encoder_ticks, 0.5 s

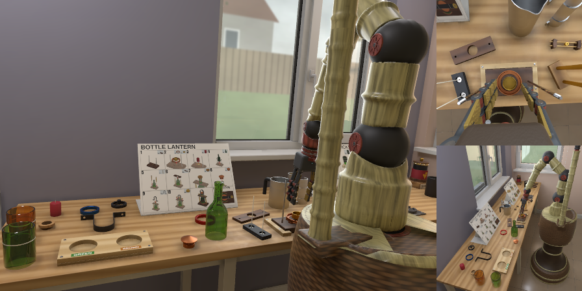R joints 12 -5 45 117 10 13 -25, 434 -76 121, 19 0 -98, 4 -100 1, 60. Torso joints 202. Base. Camera -526 600 486, 93 -32 -16, -32 -95 6
2188,1990,2563,3377,2167,2191,1767,60,202,0,0,2048

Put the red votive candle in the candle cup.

2188,1885,2427,3410,2097,2401,1842,60,202,0,0,2048
